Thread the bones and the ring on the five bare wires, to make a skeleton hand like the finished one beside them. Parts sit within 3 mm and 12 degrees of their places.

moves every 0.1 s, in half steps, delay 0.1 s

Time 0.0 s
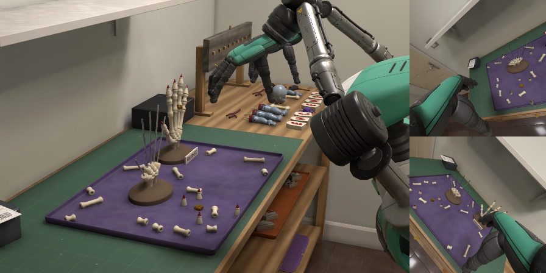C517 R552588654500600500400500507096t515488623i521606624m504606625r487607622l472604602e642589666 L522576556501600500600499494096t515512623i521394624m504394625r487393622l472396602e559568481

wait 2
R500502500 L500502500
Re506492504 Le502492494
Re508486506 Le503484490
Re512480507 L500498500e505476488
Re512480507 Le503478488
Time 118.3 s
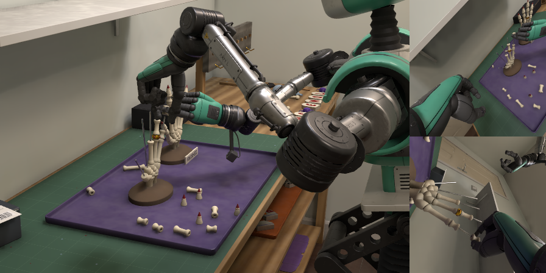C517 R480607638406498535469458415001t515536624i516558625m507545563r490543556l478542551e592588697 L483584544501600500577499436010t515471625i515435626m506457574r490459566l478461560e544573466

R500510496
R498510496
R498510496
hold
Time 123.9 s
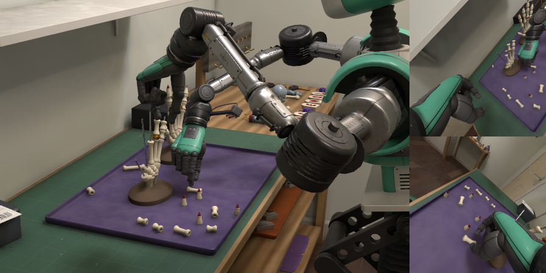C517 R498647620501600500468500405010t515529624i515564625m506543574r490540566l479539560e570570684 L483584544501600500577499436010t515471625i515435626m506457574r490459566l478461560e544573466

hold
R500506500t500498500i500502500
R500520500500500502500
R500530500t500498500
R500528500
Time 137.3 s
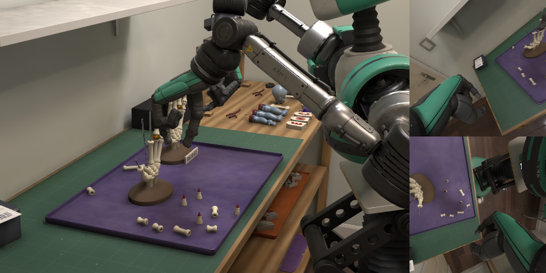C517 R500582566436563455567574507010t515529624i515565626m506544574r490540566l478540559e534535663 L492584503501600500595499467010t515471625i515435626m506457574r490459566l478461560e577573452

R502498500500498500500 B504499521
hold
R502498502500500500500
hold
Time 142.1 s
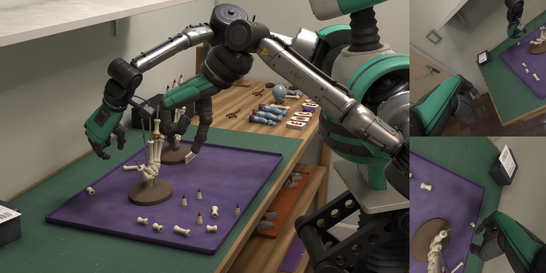C517 R448624609520577560421550463013t515527624i515567626m506544574r490540566l478540559e517553645 L495584499501600500596499471010t515471625i515435626m506457574r490459566l478461560e581573451

R505514558490540497500
R507516564490538495500
R509520566490538495500e504510536
R510522568492540494500e508506534
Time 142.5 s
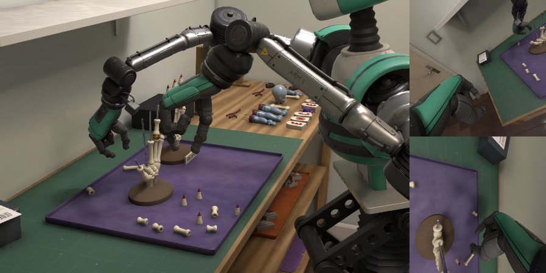C517 R450628621538580546415550482013t515527624i515567626m506544574r490540566l478540559e518556652 L495584499501600500596499471010t515471625i515435626m506457574r490459566l478461560e581573451

R510522568492540494500
R512522569494540494500
R514526569494540494500
R512524569496540496500
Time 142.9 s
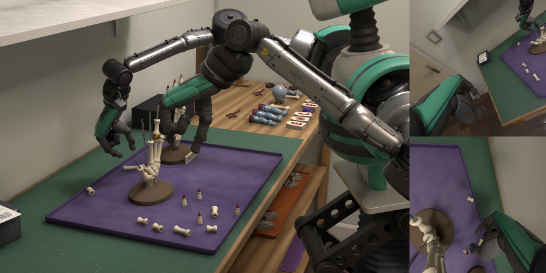C517 R453633635552581529415553504013t515527624i515567626m506544574r490540566l478540559e520558660 L495584499501600500596499471010t515471625i515435626m506457574r490459566l478461560e581573451

R512524567496540496500
R511522564498540496500
R509522560500540500500
R509520556504540504500
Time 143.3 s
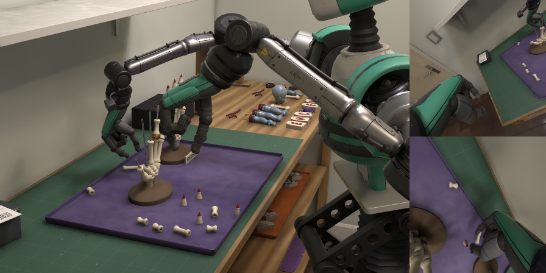C517 R455637646559580513420555524013t515527624i515567626m506544574r490540566l478540559e522561665 L495584499501600500596499471010t515471625i515435626m506457574r490459566l478461560e581573451

R511520552508540508500
R510518546509538510500
R508518540511538511500e513516527
R506516530511538511500e511518521
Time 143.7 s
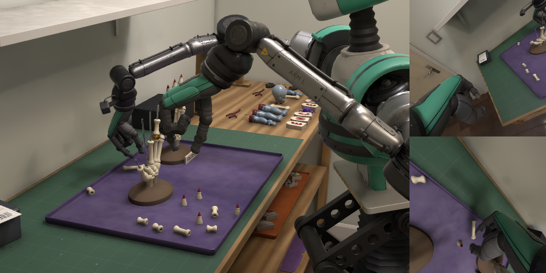C517 R457642656555583499428548551013t515527624i515567626m506544574r490540566l478540559e525563671 L495584499501600500596499471010t515471625i515435626m506457574r490459566l478461560e581573451

R505516520513536511500
R503514514513536511500
R504514508513536511500
R504512504511538513500
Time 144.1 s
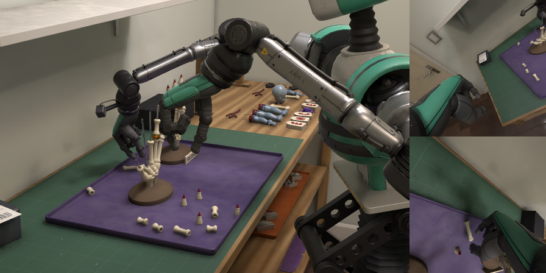C517 R458645659547588493441537572013t515527624i515567626m506544574r490540566l478540559e526565673 L495584499501600500596499471010t515471625i515435626m506457574r490459566l478461560e581573451

R502506502511538513500
R502502502513538511500
R502500500513538511500e500508498
R504498500513538511500
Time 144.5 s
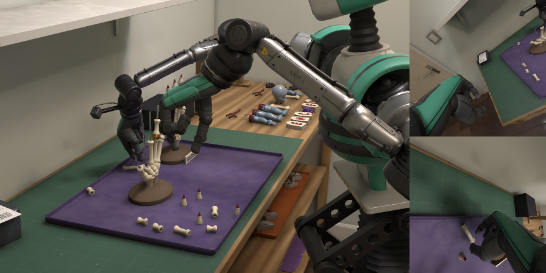C517 R458646660538592490457527586013t515527624i515567626m506544574r490540566l478540559e526565673 L495584499501600500596499471010t515471625i515435626m506457574r490459566l478461560e581573451

R504498500511536511500
R502498498511536513500
R502500500511538513500
R504498500513538511500
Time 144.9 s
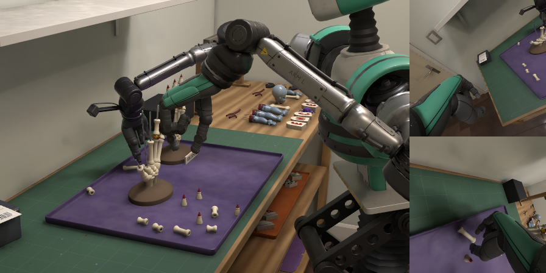C517 R458647660524596489483516597013t515527624i515567626m506544574r490540566l478540559e525567671 L495584499501600500596499471010t515471625i515435626m506457574r490459566l478461560e581573451

R502498500513538511500
R502498500513536511500
R504500500511536511500
R504500500511538511500
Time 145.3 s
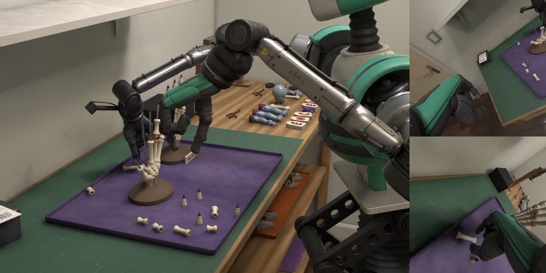C517 R458646660513599492508507599013t515527624i515567626m506544574r490540566l478540559e523568669 L495584499501600500596499471010t515471625i515435626m506457574r490459566l478461560e581573451

R504500498511538511500e491500482
R502498498511536511500
R502498498511532511500
R502500498509528510500
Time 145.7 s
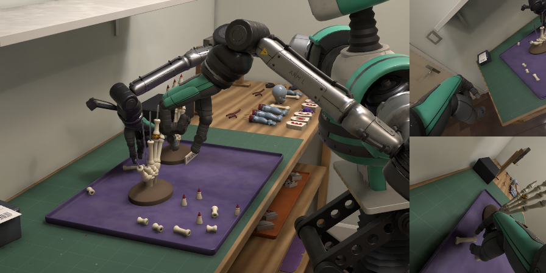C517 R458646660503600497533501594013t515527624i515567626m506544574r490540566l478540559e522568666 L495584499501600500596499471010t515471625i515435626m506457574r490459566l478461560e581573451

R502500500506520506500
R502500500504512504500
R500500500502506502500
hold
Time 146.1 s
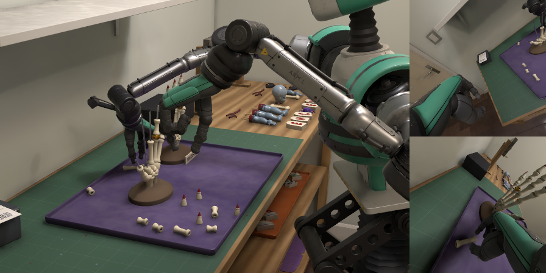C517 R458646660500600501542500591013t515527624i515567626m506544574r490540566l478540559e521569665 L495584499501600500596499471010t515471625i515435626m506457574r490459566l478461560e581573451

hold
hold
R502506500
R504520500500498500500
R504528498
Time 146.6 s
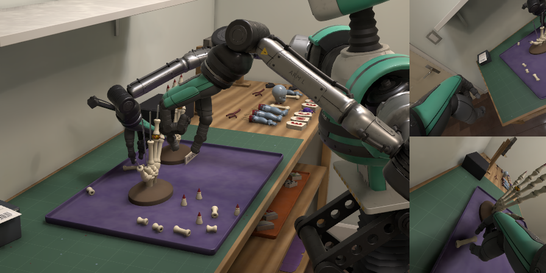C517 R458647660500600501543500590013t515527624i515567626m506544574r490540566l478540559e521569665 L495584499501600500596499471010t515471625i515435626m506457574r490459566l478461560e581573451

R502528498
R500520500
R500514502
R500508502
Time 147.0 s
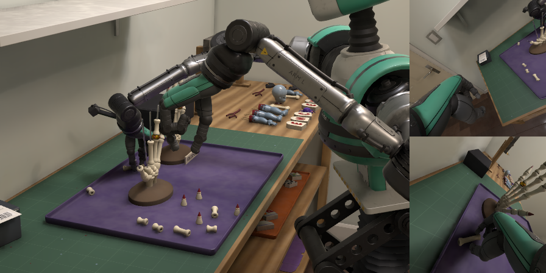C517 R458652659500600501542500591013t515527624i515567626m506544574r490540566l478540559e520572664 L495584499501600500596499471010t515471625i515435626m506457574r490459566l478461560e581573451

R500504500
hold
R500504500
hold
hold
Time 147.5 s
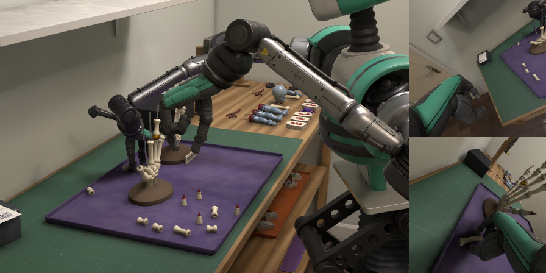C517 R458653659500600501542499591013t515527624i515567626m506544574r490540566l478540559e520573664 L495584499501600500596499471010t515471625i515435626m506457574r490459566l478461560e581573451

Rt500505500i500494500
hold
Ri500494500
R500502500t500504500i501492499
Rt500504500i501492499
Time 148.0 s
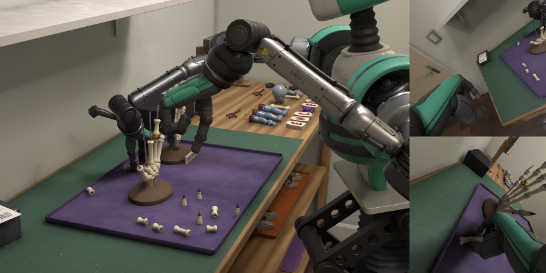C517 R458653660500600501542499591005t515532624i515562626m506544574r490540566l478540559e520573664 L495584499501600500596499471010t515471625i515435626m506457574r490459566l478461560e581573451

Rt500504500i501493499
Rt500502499i501497499
Rt500506498i501493498m500500498r500500498l501500499
Rt500508497i501491497m500500497r500500497l501500497
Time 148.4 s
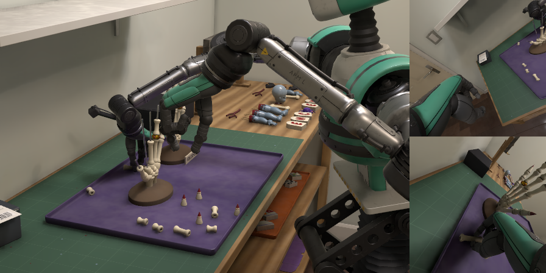C517 R458653659500600501542499591002t515534624i516558626m506544574r490540565l479540559e520573664 L495584499501600500596499471010t515471625i515435626m506457574r490459566l478461560e581573451

R500502500
Rt501508498m500500497r500500497
Rm500500497r500500497l500500498
Ri501492497m500500497l500500498
Rm500500497r500500497l500500498
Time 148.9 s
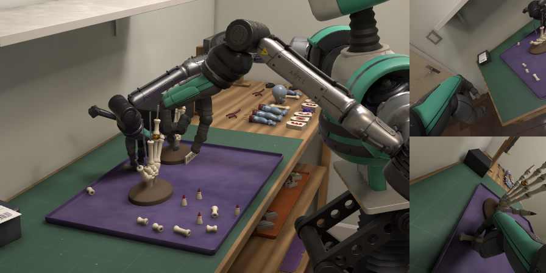C517 R458653659500600501542500591001t515535624i516557625m506544569r490540561l479540555e520573664 L495584499501600500596499471010t515471625i515435626m506457574r490459566l478461560e581573451

Rm500500497l500501498
R500496500m500500497r500501497l500501498
R500486500
R498468496500496498500m500500497l500501498
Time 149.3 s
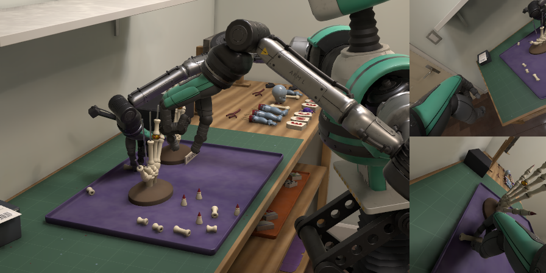C517 R458653659500600501542500591001t516535624i516557625m506545566r490541558l479541553e521572664 L495584499501600500596499471010t515471625i515435626m506457574r490459566l478461560e581573451

R493450490502486496500i501493498r499501499
R491444484506476494500
R489450481510468491500
R489456477511462489500m500500499r500501499
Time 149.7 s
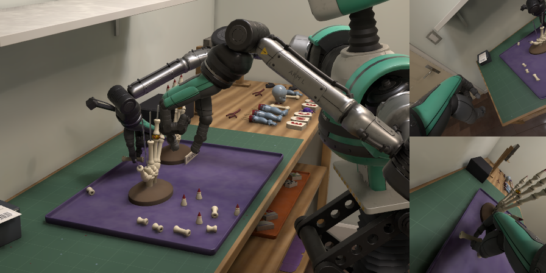C517 R457643657503600503531496595001t516535624i516556625m506545564r490542557l478542551e520567663 L495584499501600500596499471010t515471625i515435626m506457574r490459566l478461560e581573451

R489456475513462489500
R491456474516462491500e495470482
R491456472518464491500e495468476
R491456472517464489500
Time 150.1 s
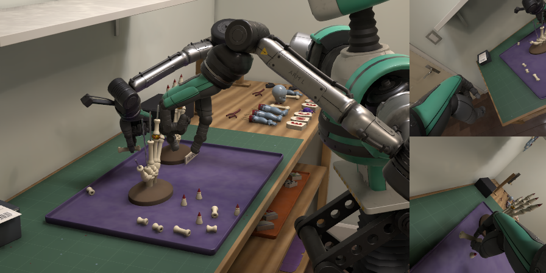C517 R455635653507599513507487599001t516535624i516556625m506545563r490542556l478542551e520563661 L495584499501600500596499471010t515471625i515435626m506457574r490459566l478461560e581573451

R493458472517466489500
R497462474517466489500
R497464476517466487500
R499466478515464485500
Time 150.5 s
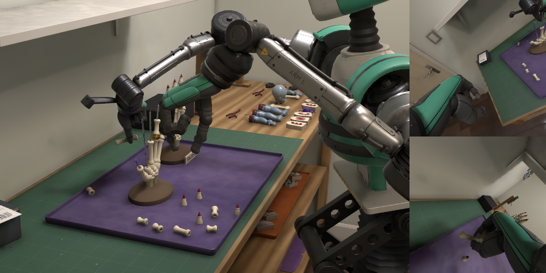C517 R454627648510596527482475595001t516535624i516556625m506545563r490542556l478542551e519558657 L495584499501600500596499471010t515471625i515435626m506457574r490459566l478461560e581573451

R501468480513464485500
R503472484513464485500e508468498
R503474486513464485500
R505476486511466483500
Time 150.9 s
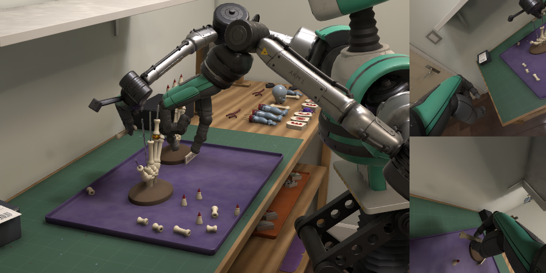C517 R454619644511590542452468582001t516535624i516556625m506545563r490542556l478542551e521551656 L495584499501600500596499471010t515471625i515435626m506457574r490459566l478461560e581573451

R505476488511466483500
R507480490513466483500
R507480490515466483500
R507482488517466485500
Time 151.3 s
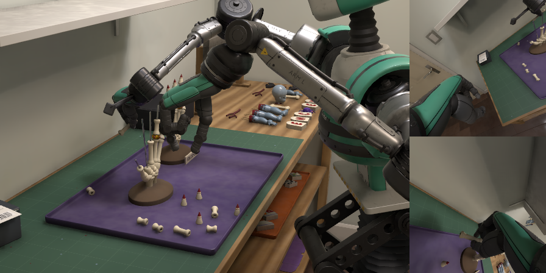C517 R455615642510585552431468565001t516535624i516556625m506545563r490542556l478542551e523547657 L495584499501600500596499471010t515471625i515435626m506457574r490459566l478461560e581573451

R505482488517466487500
R503484490517466487500
R503484490517466487500
R503484490519466489500e511492517
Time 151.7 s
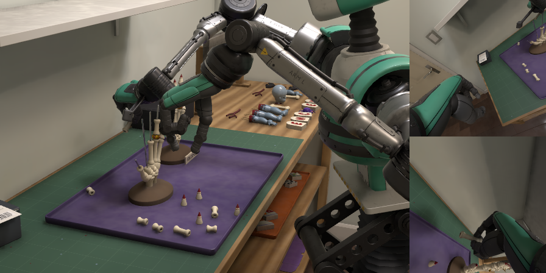C517 R456611640504577564414470542001t516535624i516556625m506545563r490542556l478542551e525543658 L495584499501600500596499471010t515471625i515435626m506457574r490459566l478461560e581573451

R501484490519464489500e509498520
R499484488520464491500e509504526
R497482488520466493500e509504524
R495486486520466493500e505514524
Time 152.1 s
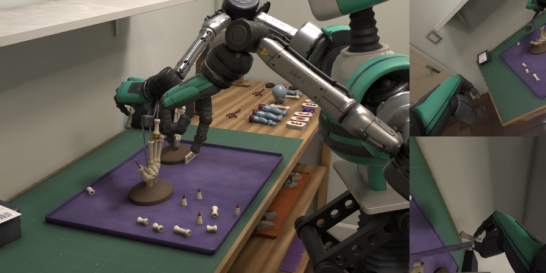C517 R456607638492567574405472515001t516535624i516556625m506545563r490542556l478542551e526543663 L495584499501600500596499471010t515471625i515435626m506457574r490459566l478461560e581573451

R493486484522466495500e505518528
R493486482522466497500e505516524
R495488482524466499500e505516522
R495488478524466497500e505514518
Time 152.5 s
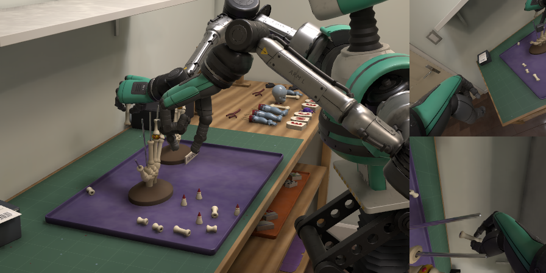C517 R454604635475555580404475487001t516535624i516556625m506545563r490542556l478542551e527546667 L495584499501600500596499471010t515471625i515435626m506457574r490459566l478461560e581573451

R497486472524468497500e505514520
R500486468526470497500e503510514
R506482462526470499500t500509497i501494498r500501500
R516480453528470499500
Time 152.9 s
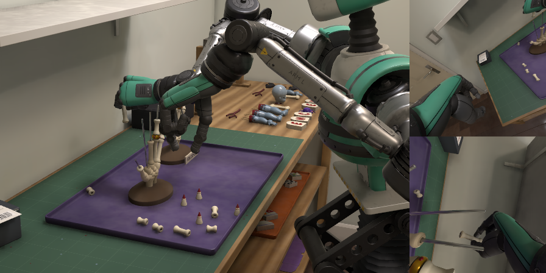C517 R452601629458541581409482462001t516535624i516556625m506545563r490542556l478542551e528548669 L494584499501600500596499471010t515471625i515435626m506457574r490459566l478461560e581573451

R525478443528470501500
R533476436528470503500
R539474436528470503500e501470474
R539474440528472503500e503466474
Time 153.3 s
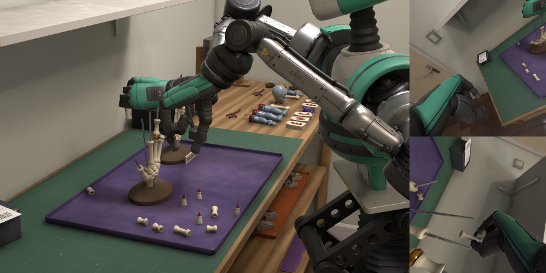C517 R457596617441525577420491441000t516536624i516557625m506545563r490543556l478542551e528543665 L495584499501600500596499471010t515471625i515435626m506457574r490459566l478461560e581573451

R537478448528472503500e505470480
R532482458528472505500e504488494
R528486464528472507500e502500506
R524490469526474507500e501508510
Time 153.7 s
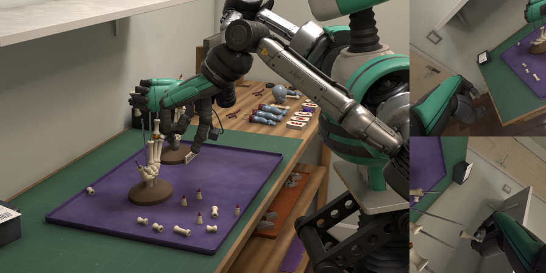C517 R464591607426508567433503426000t516536624i516557625m506545563r490543556l478542551e528540663 L495584499501600500596499471010t515471625i515435626m506457574r490459566l478461560e581573451

R521492471524476507500e501510512
R513496479520482505500e499516514
R504504492514488503500e499518514
R498506500e499516512
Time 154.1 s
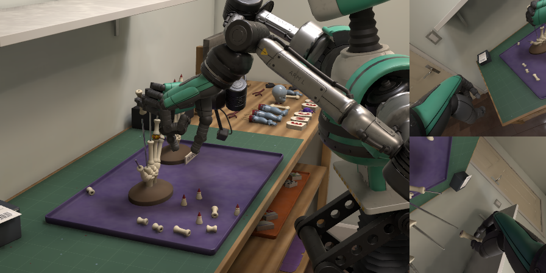C517 R467589601417495555445513418000t516536624i516557625m506545563r490543556l478542551e528543666 L495584499501600500596499471010t515471625i515435626m506457574r490459566l478461560e581573451

R498508502502498500500
hold
hold
hold
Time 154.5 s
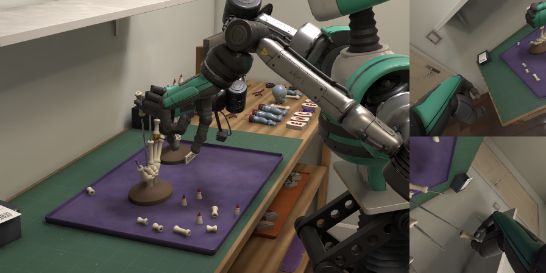C517 R467590601416494554446515417000t516536624i516557625m506545563r490543556l478542551e528544667 L495584499501600500596499471010t515471625i515435626m506457574r490459566l478461560e580573451

R502500502494500504500
R504500500484500509500
R504504500483500511500
R502508500488498507500
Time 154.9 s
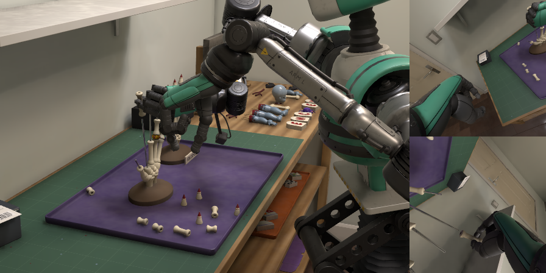C517 R467590601416494554446507416000t516536624i516557625m506545563r490543556l478542551e528545667 L495584499501600500596499471010t515471625i515435626m506457574r490459566l478461560e580573451

R502510502
R502512502500500500500
R502512502e494522506
R500510502e497524510
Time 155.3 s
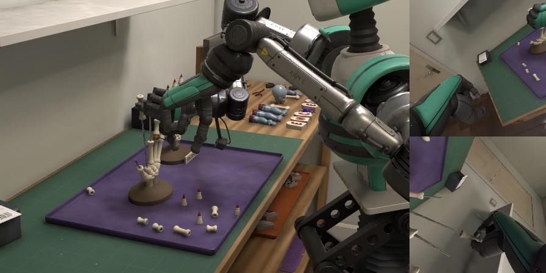C517 R467593601416494554446504416000t516536624i516557625m506545563r490543556l478542551e526549668 L495584499501600500596499471010t515471625i515435626m506457574r490459566l478461560e581573451

R500508504e499518510
hold
hold
hold
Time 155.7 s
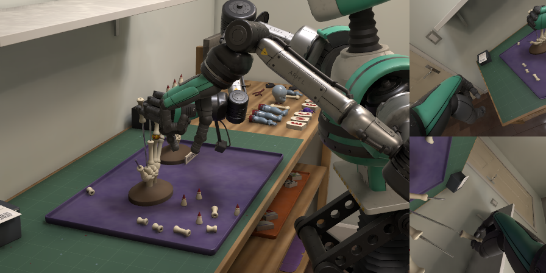C517 R467594602416494554446504416000t516536624i516557625m506545563r490543556l478542551e526551669 L494584499501600500596499471010t515471625i515435626m506457574r490459566l478461560e580573451

hold
hold
R502536508e494530508
R505570514e491574516
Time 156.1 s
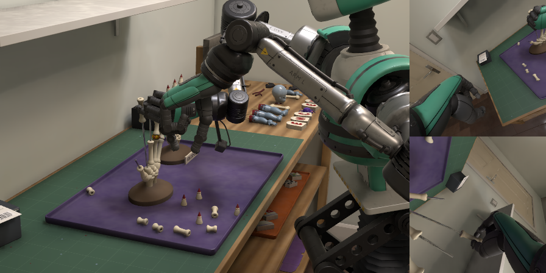C517 R467594602416494554446504416000t516536624i516557625m506545563r490543556l478542551e526551669 L495584499501600500596499471010t515471625i515435626m506457574r490459566l478461560e580573451

R507586518e493590520
R507578518e499580516
R507572516e505572516
R507570514t499507498i501492498e509572516
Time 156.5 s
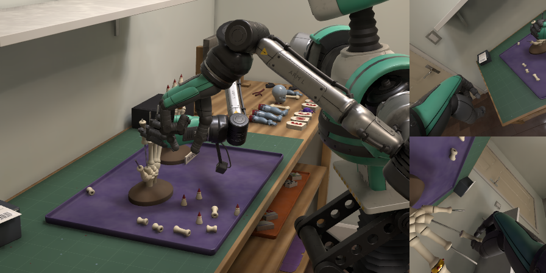C517 R469612606416494554446504416000t516536624i516557625m506545563r490543556l478542551e525570673 L494584499501600500596499471010t515471625i515435626m506457574r490459566l478461560e581573451

R507566514e509560510
R505556512e508548508
R505540510e508536506
R502524506e508526506
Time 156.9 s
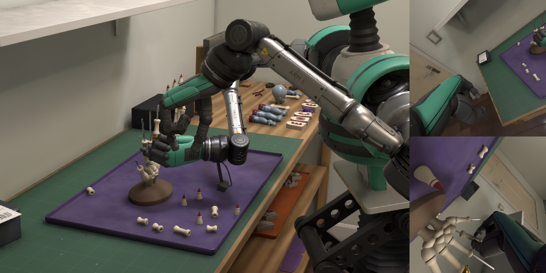C517 R470624608416494554446504416000t515536624i516557626m506545563r490543556l478542551e527581674 L495584499501600500596499471010t515471625i515435626m506457574r490459566l478461560e581573451

R500510502
hold
R500500502
Rt501505499m500500502r500499501l500500501
Rt501504499i501494498
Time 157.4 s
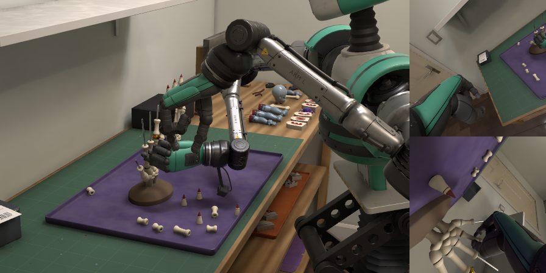C517 R470626608416494554446504416000t515537623i516557626m506545563r490543556l478542551e528582675 L495584499501600500596499471010t515471625i515435626m506457574r490459566l478461560e581573451

Rt500501500i500498500m500500501r500500501
Rt500499500i500501500m500500499r500501499l500500499
Ri500501500
Rt500498500i500501500
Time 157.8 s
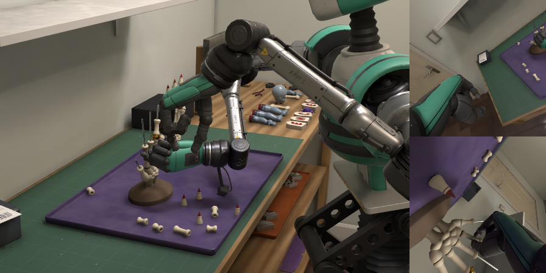C517 R470626608416494554446504416001t515536624i516559626m506545564r490543557l478542552e528582675 L495584499501600500596499471010t515471625i515435626m506457574r490459566l478461560e581573451

Rt500497500i500502500
Rt500493500i499507499m500500501r500499501l501500501
Rm500500502r500500503l500500501
Rt500497500i499504499m500499507r500499504l501498505
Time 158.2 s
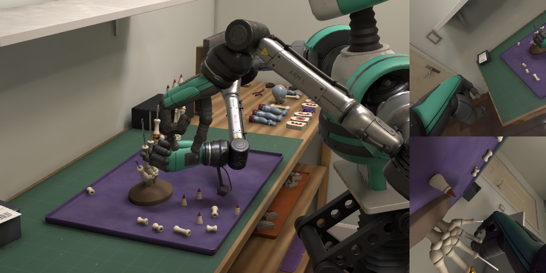C517 R470626608416494554446504416007t515531624i515563626m506544564r490542557l478541551e528582675 L495584499501600500596499471010t515471625i515435626m506457574r490459566l478461560e581573451

Ri500501500m500499505l500499503
R502498498t500499501m500500503r500497504l501498506
R508496494i500499500m500500502r500498504
R515492487m500500502l501499504
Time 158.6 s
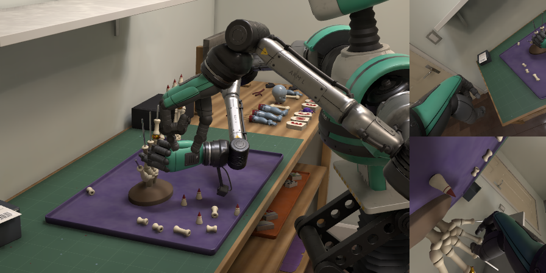C517 R470625608416494554446504416011t515529624i515566625m506543569r490540562l478539557e527582674 L495584499501600500596499471010t515471625i515435626m506457574r490459566l478461560e581573451

R525486473m500500502r500500502
R530478454498500498500m500500502r500500502
R525470435493500490500m500500502
R516466423489498483500m500500502e474496453
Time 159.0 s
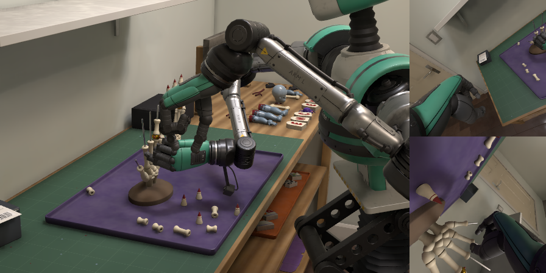C517 R474623603416495554446504416011t515529625i515565625m506543571r490540565l479539559e526583671 L495584499501600500596499471010t515471625i515435626m506457574r490459566l478461560e581573451

R506468430485496473500m500500502r500500501e478488465
R499472446480496469500m500500502e489486485
R494478460478496465500e496488498
R492482464478496465500m500501501e498486500
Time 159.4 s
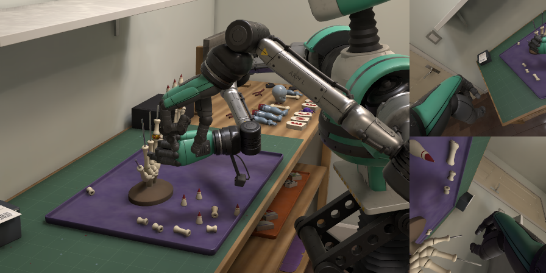C517 R476617588416518551448504414010t515529625i515565625m506543574r490540566l479539560e521581664 L495584499501600500596499471010t515471625i515435626m506457574r490459566l478461560e580573451

R490488466478496463500
R486486463478498465500
R484492461478498465500
R482498457478500465500
